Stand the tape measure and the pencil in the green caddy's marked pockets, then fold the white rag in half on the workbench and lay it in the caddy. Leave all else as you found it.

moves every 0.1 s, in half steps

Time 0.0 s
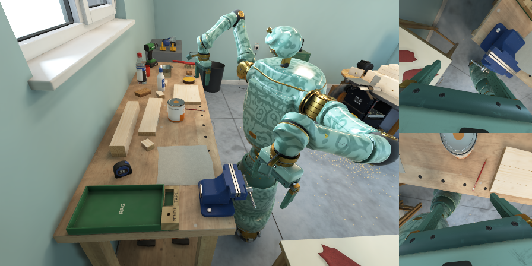C536 R510613533500600500452500588110e556533583 L560620342500600500452500588110e630581353

hold
B500497497
B499489488
B497479476
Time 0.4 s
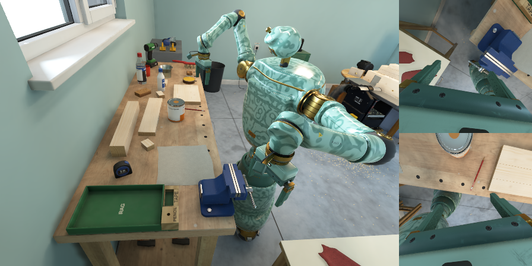C536 R510613538500600500455500589110e557533586 L556620346500600500454500589110e627581355

R497502509 L497496509 B496470465
B495462455
B494455448
B493451444
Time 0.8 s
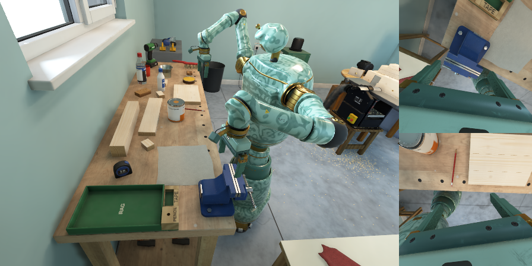C536 R512613570500600500467500595110e564533608 L530620373500600500467500594110e604581370

B492449442
B492450442
B493453446
B495459453
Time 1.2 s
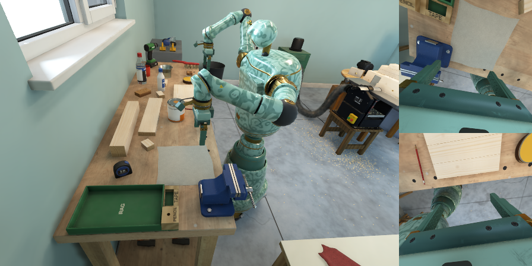C536 R520613607500600499484500599110e578533636 L506620410500600500483500599110e577581394

B496466461
B497475472
B498486484
hold
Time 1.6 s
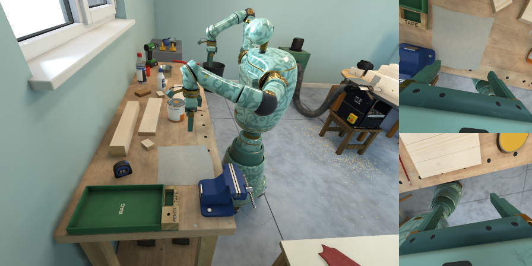C536 R525613623500600499491501600110e587533650 L497620427500600499490501600110e565581409

hold
hold
hold
hold
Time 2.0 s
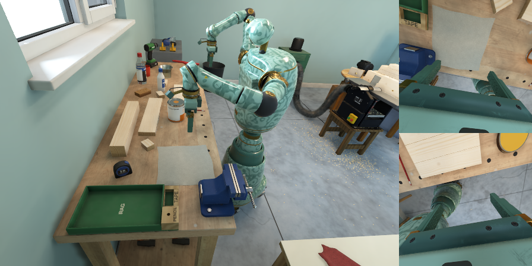C536 R525613622500600500491500600110e587533650 L497620427500600500490500600110e565581409

hold
hold
R484506491500500503460e481508509 L503502517500514503460
R464514483499500504460e455520519 L507504539499530507460
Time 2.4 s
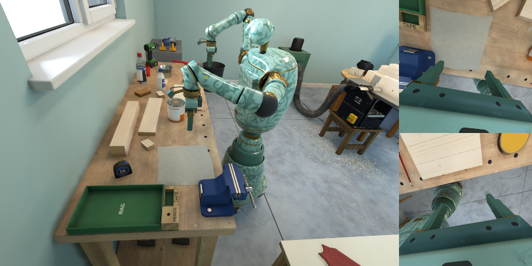C536 R523614621499600500491500600078e586533651 L498620429499600500497500600081e565582409

R441522472499500507463e429532524 L508508556499542510460
R422528460499500510500e409542525 L509510563499548513460
R408532452499500513500e397542511 L509512566498550511465
R402536450498502514500e396530488 L509512566498550511500
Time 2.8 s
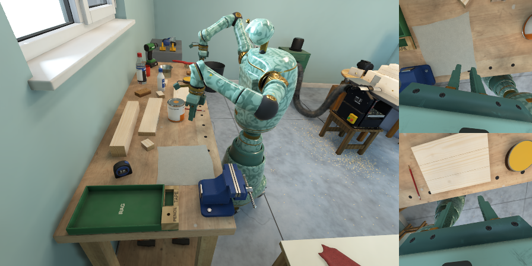C536 R506620612492600500491500600056e567541654 L499623442490599500532504595021e566584408

R398536449498502514500e402526477 L508512568498552511500
R398536449499500516500e406532472 L507512566496552513500
R398536449499500516500e410542471 L505514568493550513500
R398536449498500517500e414556475 L505514568492550512500
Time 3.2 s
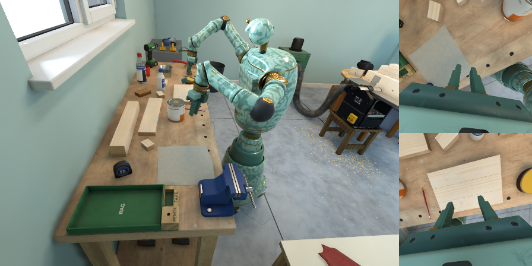C536 R484628601483599500492499600056e546547647 L500626457481598501564512576021e564587409

R398536449496500516500e420560472 L505514568492550512500
R398534449496500516500e422558460 L505514568491550513500
R398534446499500516500e429548447 L504514566488550513500
R399534447499500516500 L502516565488550513500
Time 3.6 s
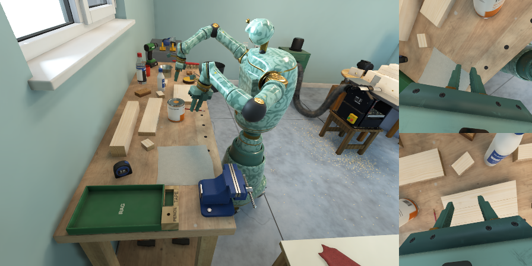C536 R462636590474597499492499600056e529559638 L501629471472596501586524545021e558590412

R406532451498500514500e444546443 L501516566488550513500
R418528456498500514500e451574465 L501516566488548513500
R439520468498500511500 L502516568485548513500
R460514482497500509500 L500518568482548513500
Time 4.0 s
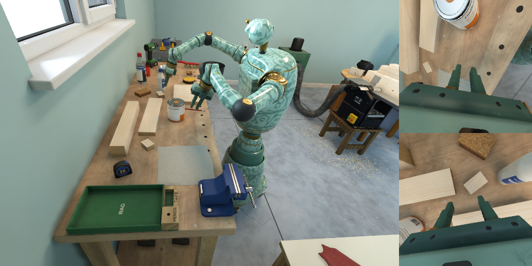C536 R446641582468595498493500600056e519571629 L501633486464593502593536508021e550594418

R480502489e490546505 L501518566482546513500
Re498532511 L501518566482546513500
L498516567481546515500
L498518567478546515500
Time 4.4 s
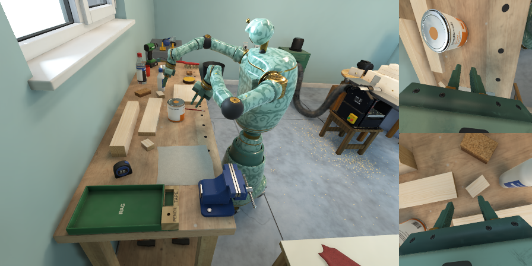C536 R445642582466594497493500600056e517577630 L500637500455589503585543471021e541598427

L498518564478546515500
L497520565478546515500
L497520565476544514500
L497518565475544515500
